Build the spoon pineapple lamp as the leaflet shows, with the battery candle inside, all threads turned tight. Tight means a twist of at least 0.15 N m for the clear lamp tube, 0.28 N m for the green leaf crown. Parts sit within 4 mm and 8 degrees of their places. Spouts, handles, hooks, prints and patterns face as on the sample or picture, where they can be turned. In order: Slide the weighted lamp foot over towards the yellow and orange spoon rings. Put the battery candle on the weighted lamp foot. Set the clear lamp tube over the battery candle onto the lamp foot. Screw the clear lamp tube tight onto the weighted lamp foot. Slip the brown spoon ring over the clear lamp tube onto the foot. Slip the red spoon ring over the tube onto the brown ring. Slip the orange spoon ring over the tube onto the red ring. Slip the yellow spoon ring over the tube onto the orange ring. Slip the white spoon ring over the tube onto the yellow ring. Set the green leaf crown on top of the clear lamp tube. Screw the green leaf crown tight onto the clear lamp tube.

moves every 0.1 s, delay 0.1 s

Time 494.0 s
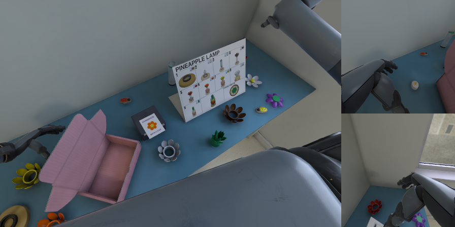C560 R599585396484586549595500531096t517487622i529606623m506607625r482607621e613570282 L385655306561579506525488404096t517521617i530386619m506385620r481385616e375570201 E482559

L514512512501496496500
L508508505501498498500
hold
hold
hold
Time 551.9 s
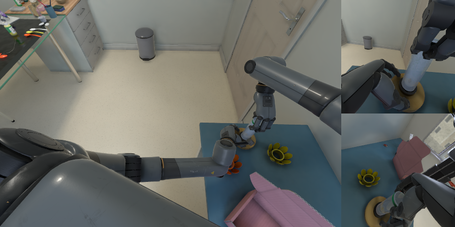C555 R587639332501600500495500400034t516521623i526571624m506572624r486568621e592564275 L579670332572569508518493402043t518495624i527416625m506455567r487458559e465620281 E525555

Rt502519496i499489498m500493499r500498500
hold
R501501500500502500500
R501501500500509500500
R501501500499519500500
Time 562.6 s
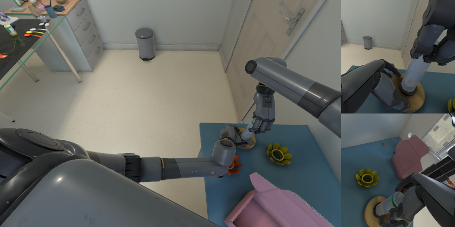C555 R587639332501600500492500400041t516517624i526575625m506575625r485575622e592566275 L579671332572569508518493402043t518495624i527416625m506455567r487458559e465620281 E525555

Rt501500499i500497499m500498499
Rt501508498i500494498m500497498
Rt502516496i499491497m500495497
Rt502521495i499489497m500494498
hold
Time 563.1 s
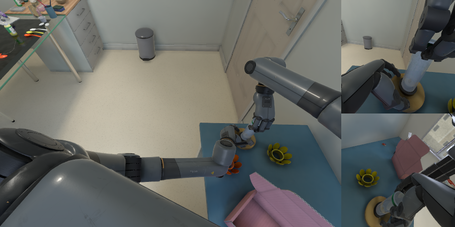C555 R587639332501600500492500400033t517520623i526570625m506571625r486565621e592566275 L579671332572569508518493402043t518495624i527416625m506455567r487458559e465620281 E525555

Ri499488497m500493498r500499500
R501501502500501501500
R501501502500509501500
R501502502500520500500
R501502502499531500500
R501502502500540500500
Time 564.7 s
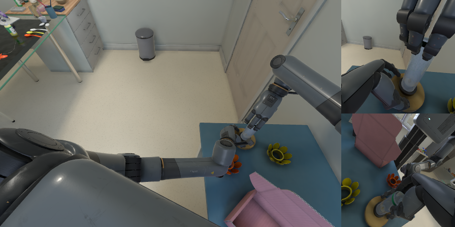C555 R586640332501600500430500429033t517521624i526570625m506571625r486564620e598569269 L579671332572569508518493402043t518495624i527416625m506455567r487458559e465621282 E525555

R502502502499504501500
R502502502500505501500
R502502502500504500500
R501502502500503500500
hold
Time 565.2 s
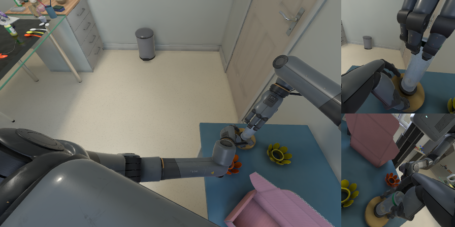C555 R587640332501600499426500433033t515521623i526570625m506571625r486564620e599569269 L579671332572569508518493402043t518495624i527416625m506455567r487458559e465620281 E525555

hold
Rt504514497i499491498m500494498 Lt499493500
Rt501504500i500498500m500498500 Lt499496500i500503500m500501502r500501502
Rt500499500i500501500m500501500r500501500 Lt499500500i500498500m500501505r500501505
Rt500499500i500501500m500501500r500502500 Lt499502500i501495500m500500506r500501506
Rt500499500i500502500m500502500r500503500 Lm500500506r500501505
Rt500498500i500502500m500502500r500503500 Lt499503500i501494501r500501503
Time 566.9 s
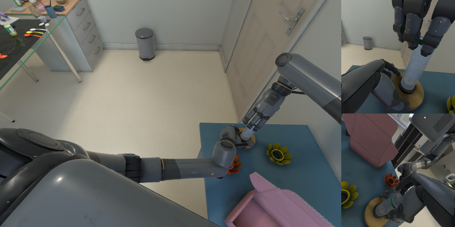C555 R587636332501600499425500434055t516511624i527582625m506583625r484582621e600568268 L579671331572569509518494402047t517497624i527412625m506456575r487460567e465621281 E525555

R488485500498514500500 Li501490499
R484491499498518500500
R481494500499519500500 Li501489499
R478494500500520500500e514496485
R477493500499519500500
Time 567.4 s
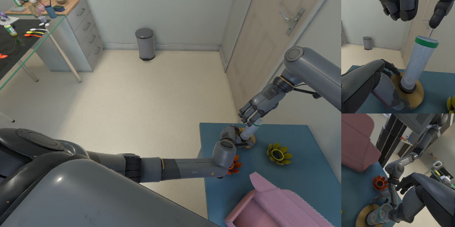C555 R578629331501600498410500457055t516511624i527582625m506583625r484582621e607566262 L579671331572569509518494402047t517497624i527411625m506456575r487460567e465621281 E525555

R477492501499519501500
R476492503499519501500
R477492504499519500500
R477490505498520500500 L495511505
R478489506497519501500 L486507504
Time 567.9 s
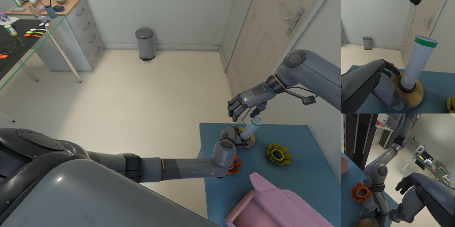C555 R565624331501600496400501492055t516511624i527582625m506583625r484582621e612564255 L579671331572569509518494402048t517497624i528410625m506456575r487460567e465621281 E525555

R478487507497519501500e504492496 L477500503
R476484508496519501500e502490500 L472488500
R476482508496518501500e500490503 L474474498i500500499e471503499
R478480509495518502500 L482461496i500507501e477500505
R481478511493518503500 L489454495i499508501e485498506
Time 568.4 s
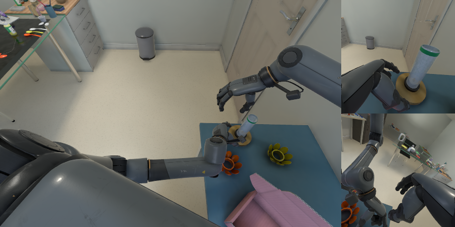C555 R552615333498599489404500526055t516511624i527582625m506583625r484582621e613559254 L568663331571570508519491402051t517497624i528403624m506456575r487460567e454622279 E525555

R483476513492517504500 L493450494e490498504
R485474515491516505500 L492450493i500503500e493499502
R486473515489515506500 L489452491e494500500
R487471515488514507500 L487454490i500501500e495500500
R489472514488511508500 L489459492
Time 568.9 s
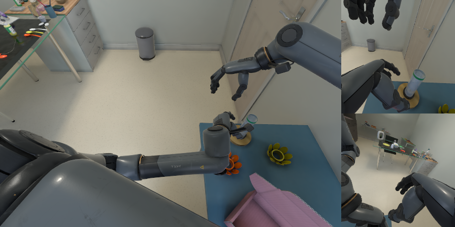C555 R543601340484595475416500554055t516511624i527582625m506583625r484582621e610554260 L562637327570571507519491402047t517497624i527410625m506456575r487460567e448622281 E525555

R492473513488509510500 L492465494
R495476511488507510500 L495472496
R497481509490505509500 L498480497
R498485507492503507500 L499489499
R499490504494502505500
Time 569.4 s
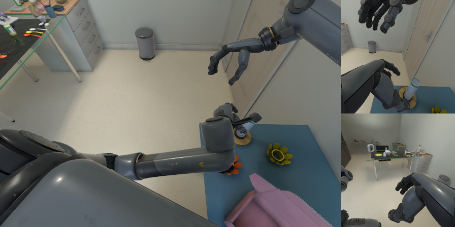C555 R539588346465584459424500565055t516511624i527582625m506583625r484582621e604552266 L559622324570571507520491402047t517497624i527411625m506456575r487460567e448622281 E525555

R499494502 L500500500
hold
hold
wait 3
R499500498
hold
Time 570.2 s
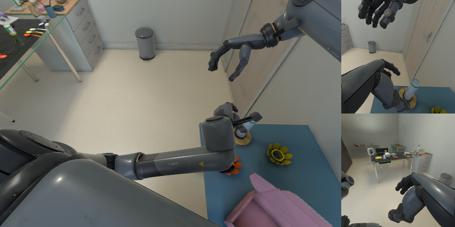C555 R539586347462582457425500566055t516511624i527582625m506583625r484582621e602552268 L559622325570571507520491402047t517497624i527411625m506456575r487460567e448622281 E525555

hold
hold
hold
B495500500
B487500500
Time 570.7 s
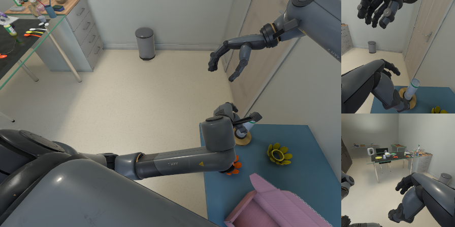C555 R539586346462582457425500566055t516511624i527582625m506583625r484582621e603552268 L559622325570571507520491402047t517497624i527411625m506456575r487460567e448622281 E525555

B478500500
B470500500
B462500500
B455500500
B449500500
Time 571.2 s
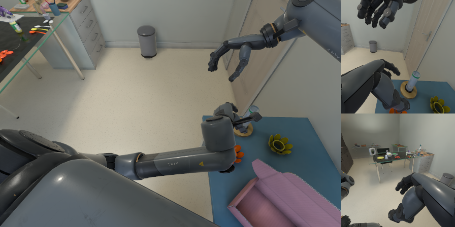C555 R539586346462582456425500566055t516511624i527582625m506583625r484582621e604552270 L559622325570571507519491402047t517497624i527411625m506456575r487460567e449622283 E525555

B442500500
B438500500
B435500500
B431500500
B428500500
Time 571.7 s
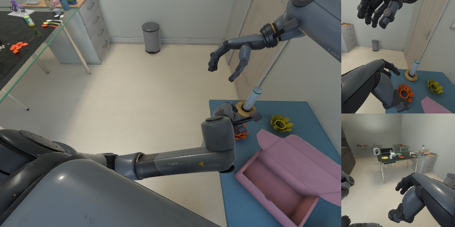C555 R539586346462582457425500566055t516511624i527582625m506583625r484582621e603552267 L559622325570571507520491402047t517497624i527411625m506456575r487460567e448622281 E525555

B428500500
B429500500
B431500500
B432500500
B436500500
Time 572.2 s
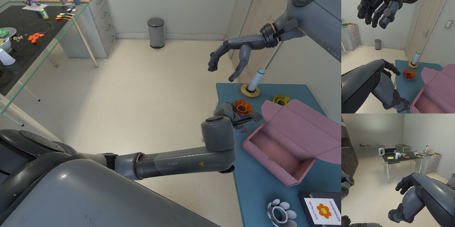C555 R539586346462582457425500566055t516511624i527582625m506583625r484582621e604552271 L559622325570571508520491402047t517497624i527411625m506456575r487460567e450622285 E525555

B441500500
B447500500
B452500500
B460500501
B467500501
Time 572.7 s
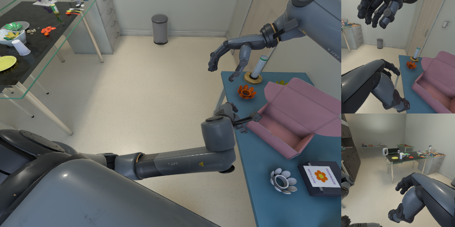C555 R539586346462582457425500566055t516511624i527582625m506583625r484582621e604552270 L559622325571570508520491402047t517497624i527411625m506456575r487460567e450622284 E525555

B475500500
R501501502 B483500500
B492500500
B498500497
B501500489
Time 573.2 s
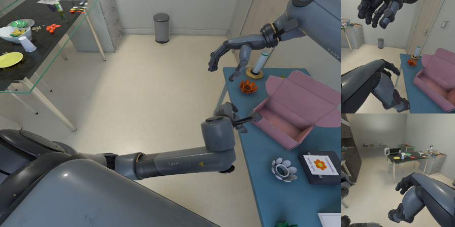C555 R539585346462582457425500566055t516511624i527582625m506583625r484582621e603552268 L559621325571570508520491402047t517497624i527411625m506456575r487460567e449622282 E525555

B501500477
L501500499 B500500465
R502499497 B499500455
B500500447
L501499499 B500500440
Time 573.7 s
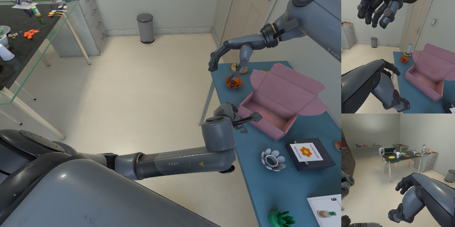C555 R539586346462582457425500566055t516511624i527582625m506583625r484582621e602552270 L559622325570571507519491402047t517497624i527411625m506456575r487460567e447622280 E525555

L501500500 B500500434
B500500428
R501499499500501500500 B500500423
B500500419
B500500418
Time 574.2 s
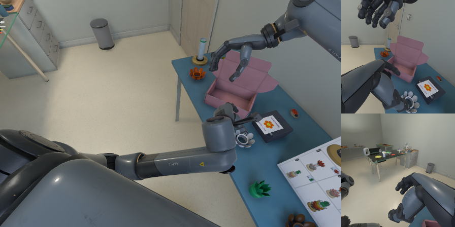C555 R539586346462582457426500567055t516511624i527582625m506583625r484582621e602552271 L559622324570571507519491402047t517497624i527411625m506456575r487460567e447622279 E525555

R500500499 B500500419
L500500500 B500500421
B500500423
B500500427
B500500432
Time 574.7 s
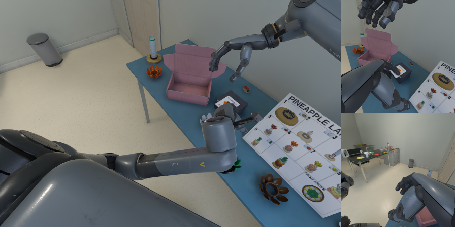C555 R539586346461582457426500567055t516511624i527582625m506583625r484582621e602552270 L559622324570571507520491402047t517497624i527411625m506456575r487460567e447622280 E525555

B500500439
B500500448
R498500500 B500500457
L498499500 B500500467
R498500501 B500500477
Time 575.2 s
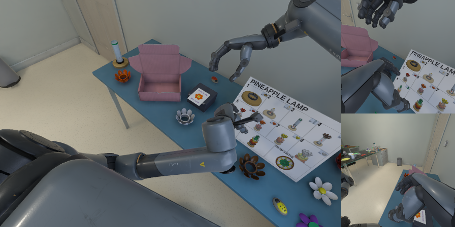C555 R539586346461582457426500567055t516511624i527582625m506583625r484582621e602552269 L559622324570571508520491402047t517497624i527411625m506456575r487460567e448622281 E525555

L498500501 B500500487
R498500501500499500500
hold
hold
hold
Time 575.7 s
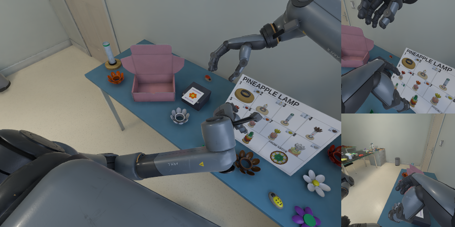C555 R539586346462582457425500566055t516511624i527582625m506583625r484582621e603552268 L559622324570571507520491402047t517497624i527411625m506456575r487460567e449622281 E525555

hold
hold
R500504500e500504500 L500504500e500504500
R500512500e500512500 L500512500e500512500
R500521500e500520500 L500520500e499519500
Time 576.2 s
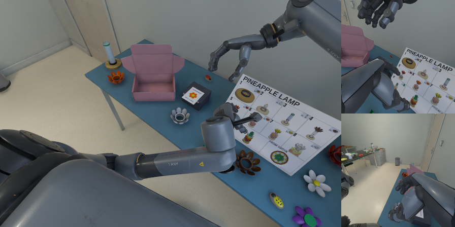C555 R539586346462582457425500566055t516511624i527582625m506583625r484582621e603552268 L559622325570571508520491402047t517497624i527411625m506456575r487460567e449621281 E525555

R500525500e500523500 L500525500e499522499
R500526500e500524500 L500526500e499522499
R500522500e500522500 L500523500e499521499
R499519500e500520500 L499520500e500520500
R499513500e500517500 L500513500e502520502
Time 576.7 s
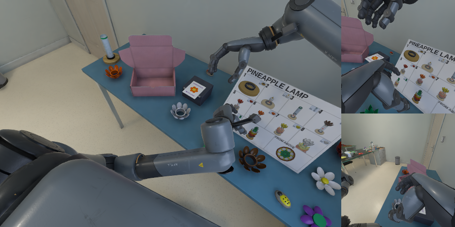C555 R539588346462581457425500566055t516511624i527582625m506583625r484582621e603552268 L559623324570571507519491402047t517497624i527411625m506456575r487460567e448621281 E525555

L500506500
hold
hold
R500501499
hold
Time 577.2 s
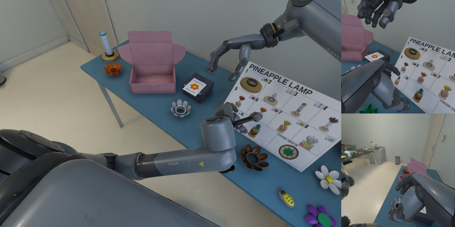C555 R539586346462582457425500566055t516511624i527582625m506583625r484582621e603553268 L559622325570571508520491402047t517497624i527411625m506456575r487460567e449622281 E525555

L500500500i500499500
Lt500507499i501491498m500498507r500500502
Lt499521496i502477493m500484527r500496520
Lt500532489i503467486m500446539r498466545
Lt500531485i503470484m500423526r494429541
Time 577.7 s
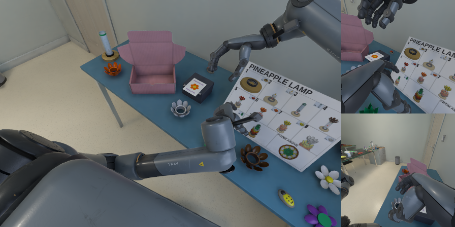C555 R539586346462582457425500566055t516511624i527582625m506583625r484582621e603553268 L559622325570571507520491402072t516510622i529395621m506449594r487459579e449622281 E525555

Lt501520486i502481488m500429504r493416514
Lm500460491
hold
Lr499492495
L500501497t500496502i499506504m500504504r500502503
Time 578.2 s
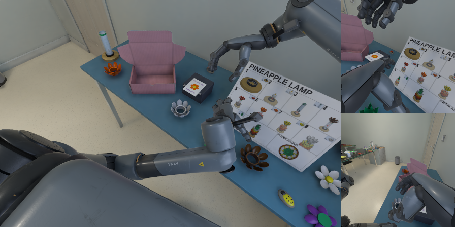C555 R539586346462582457425500566055t516511624i527582625m506583625r484582621e603553268 L559622324570571507520491402096t517536607i532370607m506370608r480372605e449622281 E525555

L502505489502501501500t500493507i499511509m500510509r501509509
L506511480504502501500t500488509i498513510m500512510r501511509
L512516472505503502500t500489508r501508507
L516519466506505502500t499497503i500501500m500501500r501505504
L517519463506505502500t499502500i500503502m500503502r500502502e505502494
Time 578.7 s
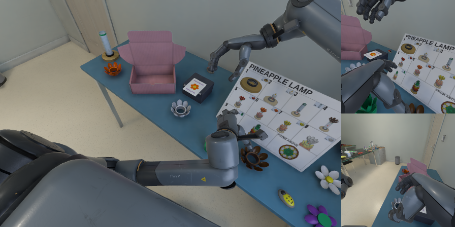C555 R539586346462582457425500566055t516511624i527582625m506583625r484582621e603553268 L562627315569572509516497401096t517524616i530383617m506381618r481381614e449622278 E525555

L514519463506504502500t500501499m500503502r500503502e505502494
L506517467506503501500t500499500m500504503r500502501e501502493
L501515473506502500500t500497500e497502492
L501513483504501500500t500499500m500501500e499501495
L503511492t500496501i500503501m500502500e502500498
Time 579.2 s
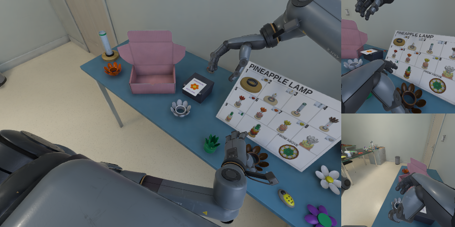C555 R539586346462582457425500566055t516511624i527582625m506583625r484582621e603553268 L567636298568572514510509401096t517523616i530386619m506384620r481385616e450623275 E525555

L503506498501500500500t500498501i500499500m500499500
L501503500i500499500m500499500
hold
L499500500
hold
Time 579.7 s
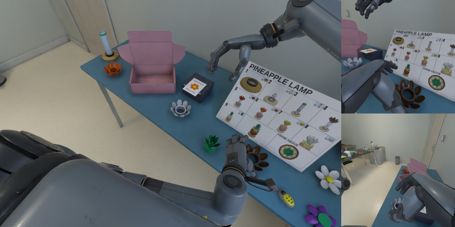C555 R539586346462582457425500566055t516511624i527582625m506583625r484582621e603553268 L568638297568572515511510401096t517521617i530385619m506384620r481385616e450624274 E525555

hold
L508509502
L517518504
L520522505
L519520504
L516516504
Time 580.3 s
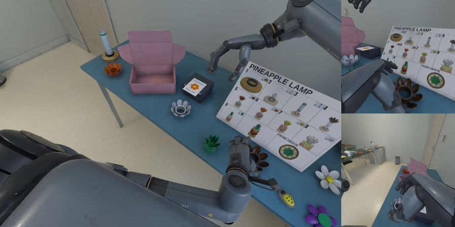C555 R539586346462582457425500566055t516511624i527582625m506583625r484582621e603553268 L573644298568572515510510401096t517521617i530385619m506384620r481385616e455623274 E525555

L512513503
L509510502
L507508501
L505504501
Le502499504
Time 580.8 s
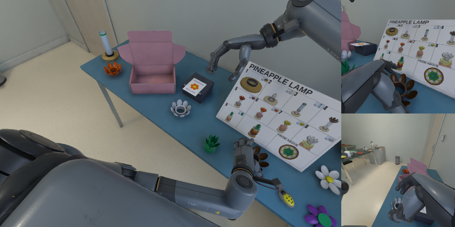C555 R539586346462582457425500566055t516511624i527582625m506583625r484582621e603553268 L580651300568572515510510401096t517521617i530385619m506384620r481385616e461623274 E525555

hold
hold
hold
hold
Lt500497501m500505501
Lt501492503
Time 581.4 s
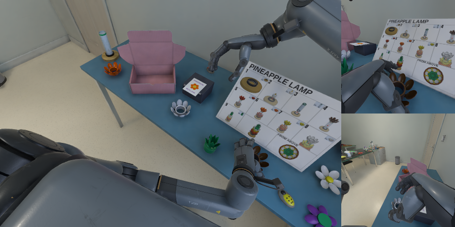C555 R539586346462582457425500566055t516511624i527582625m506583625r484582621e603553268 L580652300568572515510510401096t517521617i530385619m506384620r481385616e461622275 E525555

Lt501495502m500505501
Lt501493503m500505501
Lt501492503m500505501
Lt501492503m500505501
Lt501492503m500505501
